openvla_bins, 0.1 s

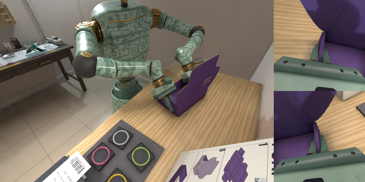R 169 82 593, 45 89 3, -80 42 -43, 9. L 338 -5 682, 44 90 5, -80 42 -43, 9. Base. Camera 475, -7 -77 -63

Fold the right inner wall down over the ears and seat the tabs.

128 128 128 128 128 128 19 128 128 128 128 128 128 19 128 128 128
